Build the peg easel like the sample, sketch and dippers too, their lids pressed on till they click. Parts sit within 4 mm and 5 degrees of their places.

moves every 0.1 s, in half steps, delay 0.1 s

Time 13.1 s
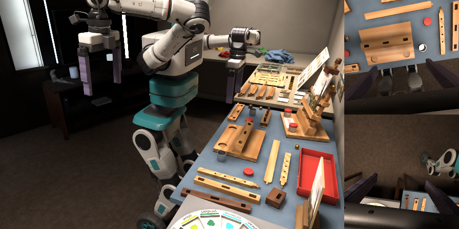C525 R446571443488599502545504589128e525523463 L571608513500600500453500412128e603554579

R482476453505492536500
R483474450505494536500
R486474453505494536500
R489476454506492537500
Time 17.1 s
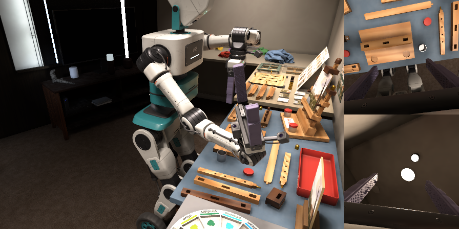C525 R548548382479409464500463593128e524616471 L571608513500600500453500412128e603554579

R587508486510496536500
R587510486512494535500
R587510486512494536500
R587510486511494537500
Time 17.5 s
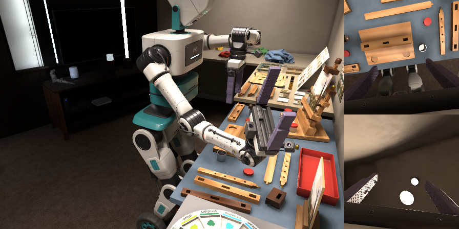C525 R567550378506410456508456590128e522618471 L571608513500600500453500412128e603554579

R587512486511494537500
R587514486511494537500e500498496
R587514486511494537500
R586514486511494537500
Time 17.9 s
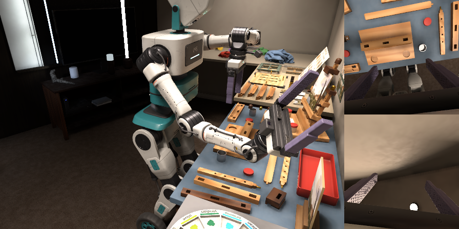C525 R586553375532419450517453587128e522617469 L571608513500600500453500412128e603554579

R584512487511494537500
R580512485511494535500
R565512482510496536500
R543508475511496537500
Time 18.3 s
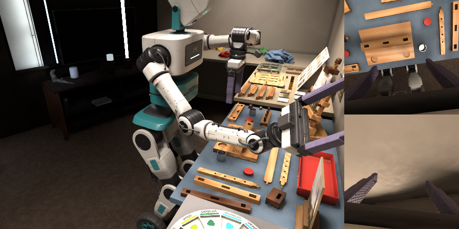C525 R605556372554436446527452584128e521613465 L571608513500600500453500412128e603554579

R514502466511498537500
R483498459508500537500
R451494454506502537500
R434492451507502535500
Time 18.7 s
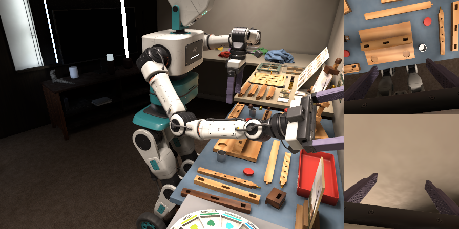C525 R605556364569457442540456581128e503608450 L571608513500600500453500412128e603554579

R453498471504500520500
R484500491502500508500
R502502499
hold
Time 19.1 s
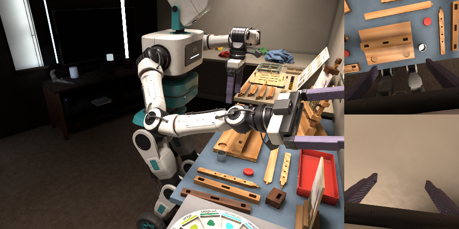C525 R597555359574468440546460579128e492602442 L571608513500600500453500412128e603554579

hold
hold
R464494492503500514500
R426490489507500530500
